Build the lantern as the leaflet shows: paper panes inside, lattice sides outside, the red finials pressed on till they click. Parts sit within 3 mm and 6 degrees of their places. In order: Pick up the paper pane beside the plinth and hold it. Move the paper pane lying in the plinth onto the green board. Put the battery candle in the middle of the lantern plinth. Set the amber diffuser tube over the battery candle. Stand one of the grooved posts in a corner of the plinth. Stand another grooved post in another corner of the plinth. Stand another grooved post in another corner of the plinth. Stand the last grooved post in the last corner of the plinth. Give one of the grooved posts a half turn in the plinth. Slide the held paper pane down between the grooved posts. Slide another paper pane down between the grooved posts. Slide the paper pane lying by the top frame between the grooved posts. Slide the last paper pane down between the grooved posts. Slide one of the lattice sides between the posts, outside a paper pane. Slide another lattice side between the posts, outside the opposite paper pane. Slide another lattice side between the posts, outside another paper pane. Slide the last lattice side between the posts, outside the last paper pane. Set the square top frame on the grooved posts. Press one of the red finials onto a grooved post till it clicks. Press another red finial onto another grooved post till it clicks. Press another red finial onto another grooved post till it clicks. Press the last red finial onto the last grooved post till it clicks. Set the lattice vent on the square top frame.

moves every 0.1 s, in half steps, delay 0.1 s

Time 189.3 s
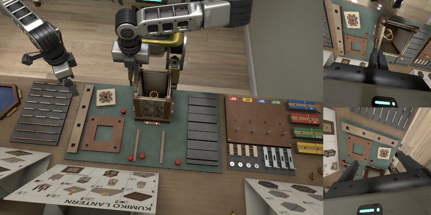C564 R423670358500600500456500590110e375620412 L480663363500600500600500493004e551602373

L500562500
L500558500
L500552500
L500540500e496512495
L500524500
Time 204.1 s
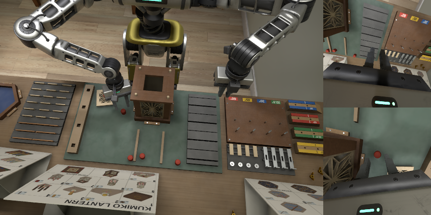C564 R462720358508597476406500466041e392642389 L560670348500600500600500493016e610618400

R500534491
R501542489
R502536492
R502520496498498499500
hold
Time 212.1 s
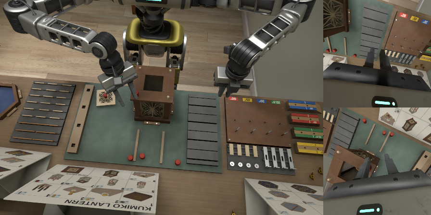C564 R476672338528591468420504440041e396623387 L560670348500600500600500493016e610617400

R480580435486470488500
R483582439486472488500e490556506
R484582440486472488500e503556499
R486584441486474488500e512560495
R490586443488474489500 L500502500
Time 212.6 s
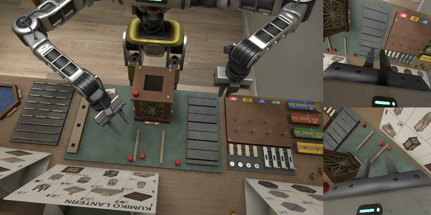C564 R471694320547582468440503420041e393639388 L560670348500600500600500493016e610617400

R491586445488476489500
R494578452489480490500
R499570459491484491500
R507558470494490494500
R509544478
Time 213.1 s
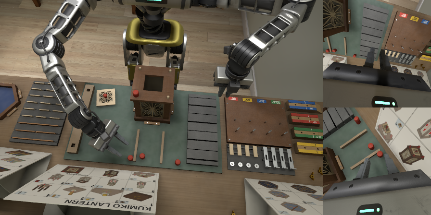C564 R469715307560575472457500410041e402657386 L560670348500600500600500493016e610617400

R508524489
R504508497500500500500
hold
hold
R510514494
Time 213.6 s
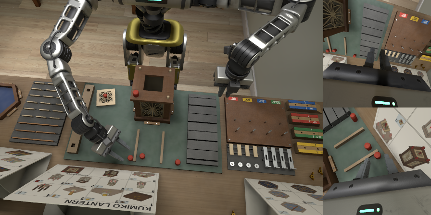C564 R470719305561574472458500409041e407661384 L560670348500600500600500493016e610617400

R520526488
R526530489
R522526489
R512518495
hold
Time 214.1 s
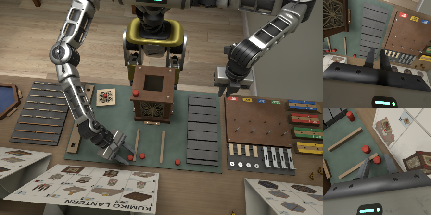C564 R475726303561574472458500409041e414664382 L560670348500600500600500493016e610617400

R500500500
R500500500500500500460
hold
hold
hold
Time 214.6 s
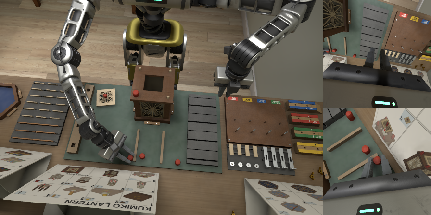C564 R475726303561574472457500410022e415664382 L560670348500600500600500493016e610617400

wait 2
R500470500
R502436501
R507412508
R514404516
R518402525
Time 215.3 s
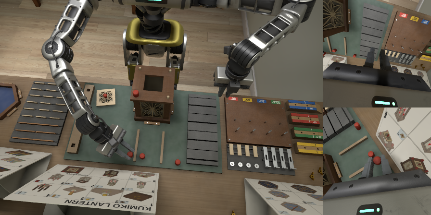C564 R476712304561574471457500410022e410658382 L560670348500600500600500493016e610617400

R525406534
R535410541
R540416548500500500500
R545424556
R548428559
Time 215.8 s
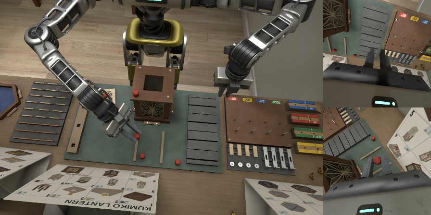C564 R485687315560574471457499410022e402644383 L560670348500600500600500493016e610617400

R552434564e496450498
R555442567
R557448571
R559456572
R558468569500502500500
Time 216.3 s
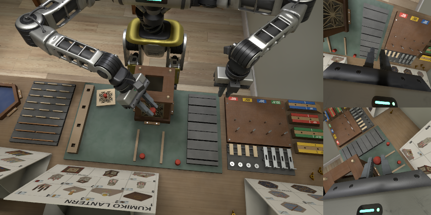C564 R499671333560574471457499410022e402632382 L560670348500600500600500493016e610617400

R552480564
R543494552
R531508539
R517518523
R507520508
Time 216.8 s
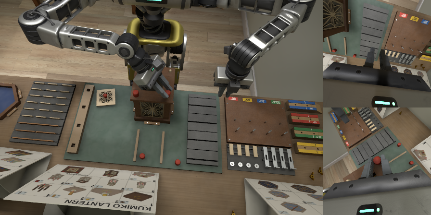C564 R511668347560574470456499410022e407627380 L560670348500600500600500493016e610617400

R502514501
hold
hold
R500500500
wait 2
R501500503
R502502505
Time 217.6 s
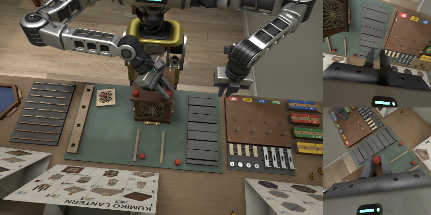C564 R511671348560574470456500410022e408628379 L560670348500600500600500493016e610617400

R503504504
R502504501
hold
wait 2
R498504499
R498508499
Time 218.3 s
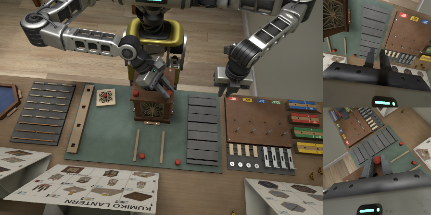C564 R512671349560574470456500410022e408628379 L560670348500600500600500493016e610617400

R500510500
R500510500
R500512500
R500512500
R500512500
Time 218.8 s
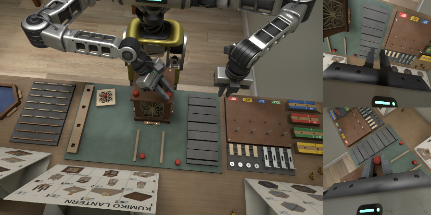C564 R512674348560574470456500410022e408630379 L560670348500600500600500493016e610617400

R500510500
R499512502e500498500
R499518502
R499522502
R499526502
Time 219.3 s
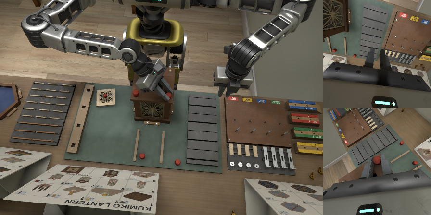C564 R512675348561573470456499410022e408630379 L560670348500600500600500493016e610617400

R498530499
R499530502
R499528502
hold
R501500498502500501500
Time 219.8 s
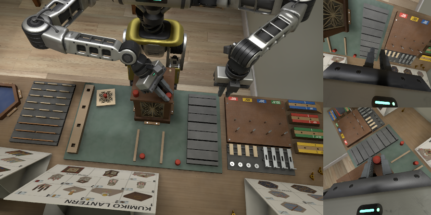C564 R512677348562572469456499410022e407632379 L560670348500600500600500493016e610617400

R500500500503500504500
hold
hold
R498500499500500500500
hold
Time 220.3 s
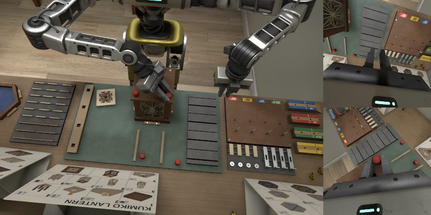C564 R512677348561574470456499410022e408631379 L560670348500600500600500493016e610617400

R499500502502500501516
R499500502
hold
hold
hold
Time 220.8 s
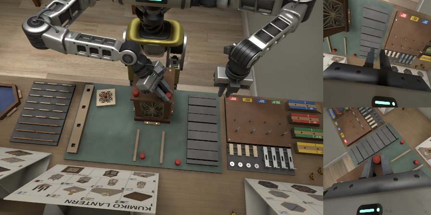C564 R512677349561574471456500410022e408631379 L560670348500600500600500493016e610617400

hold
hold
hold
R482476509
R463454510500500500503
R452462484
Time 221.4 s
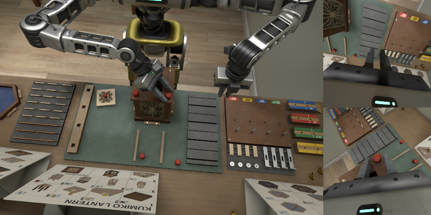C564 R509674350561574471456500410038e406630380 L560670348500600500600500493016e610617400

R447484451
R442510431
R440532425502498501500
R444548425
R448556427
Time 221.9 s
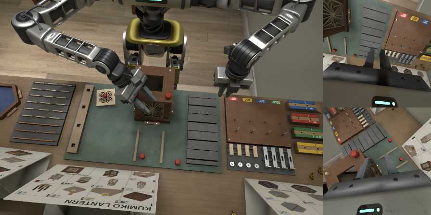C564 R494674335560574472457500410041e398632385 L560670348500600500600500493016e610617400

R453564430
R456570434
R464578440
R473584445
R482588452
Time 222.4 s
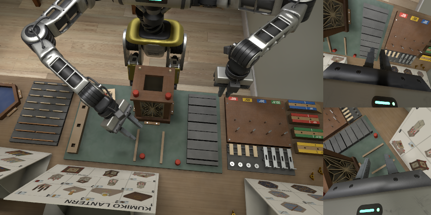C564 R482694317561574472457501410041e399644384 L560670348500600500600500493016e610617400

R490590459
R497582471
R503570481
R507552488
R508540493
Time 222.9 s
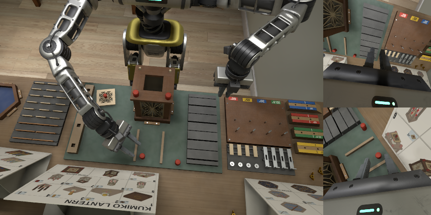C564 R481715308561574472457501410041e408657382 L560670348500600500600500493016e610617400

R505522496
hold
hold
hold
R511514497500498500500
R523528492
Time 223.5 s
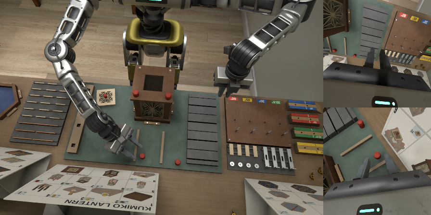C564 R482719307560574472457500410041e411660382 L560670348500600500600500493016e610617400

R527532492
R521526491
R513516493
hold
hold
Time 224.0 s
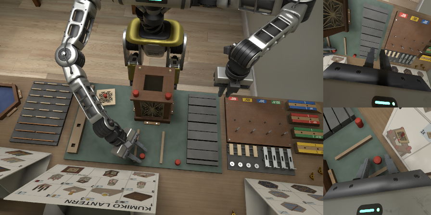C564 R487726305561574472458500409041e420664381 L560670348500600500600500493016e610617400

R498500499499500502460
hold
hold
hold
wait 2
R501468503
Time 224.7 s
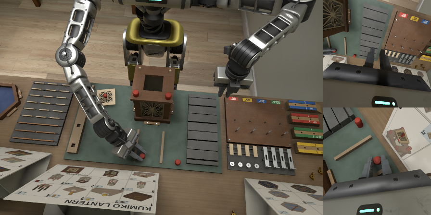C564 R487726305560575472458500409022e420664381 L560670348500600500600500493016e610617400

R501436503
R502412508500498500500e465446493
R506404514500496500500e463440496
R510400523500492500500
R514404534501490498500
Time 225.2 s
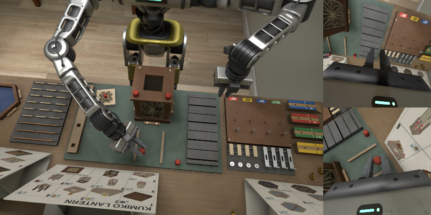C564 R488709307561575472459499409022e413654379 L560670348500600500600500493016e610617400

R517408545501488498500
R519414553500486500500
R524420562500486500500
R526428570502484501500
R530436577502482501500
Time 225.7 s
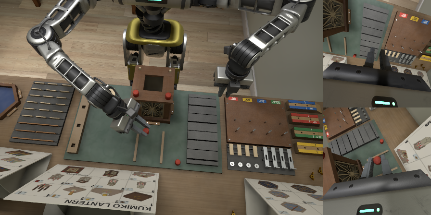C564 R493684320563574479469499405022e405641381 L560670348500600500600500493016e610617400

R531442582500482500500
R533450588500482500500
R534458590501482498500e493470505
R535468593503480499500
R534474597502480501500 L500500500
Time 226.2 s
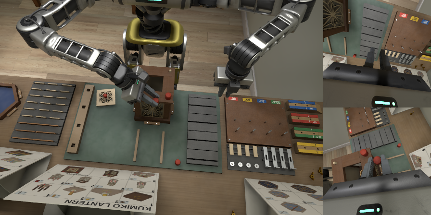C564 R501669343566574489485499401022e401633382 L560670348500600500600500493016e610617400

R536480598500480500500
R536488598500480500500
R534496590500482500500
R529504578500484500500
R521516563503488499500
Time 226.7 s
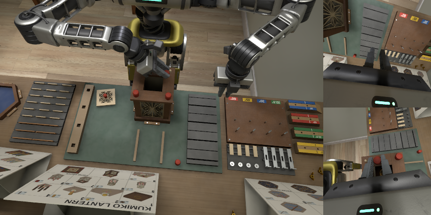C564 R510665369566575501503499400022e403629382 L560670348500600500600500493016e610618400

R515522544503492499500
R509524525500496500500
R504522509
hold
R500504500
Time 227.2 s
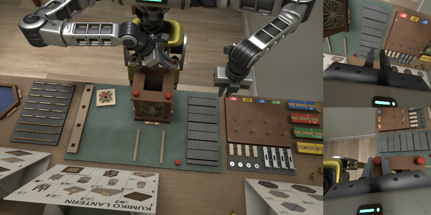C564 R514670379566575506509499400022e406630380 L560670348500600500600500493016e610618400

hold
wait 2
R498502499
R498506499
R498510499
R498510499
